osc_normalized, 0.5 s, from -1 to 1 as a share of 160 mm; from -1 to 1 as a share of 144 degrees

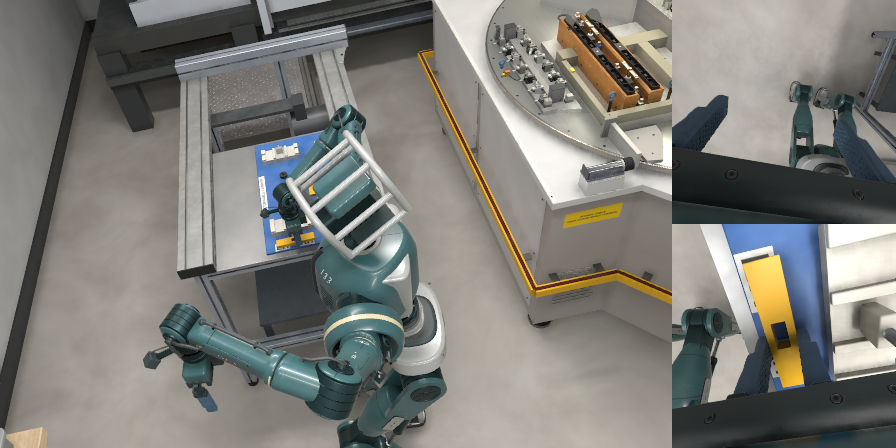R 251 -423 28, -2 -1 -100, 13 -99 1, 27. L 366 316 447, 0 0 -100, 0 -100 0, 110. Base. Camera -3 963 1560, 6 -68 -73, -99 6 -14

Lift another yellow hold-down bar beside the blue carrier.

[0.013, -0.001, 0.449, 0.001, -0.002, 0.010, 0.67, 0.000, 0.000, 0.000, 0.000, 0.000, 0.000, -1.00, 0.000, 0.000, 0.000]
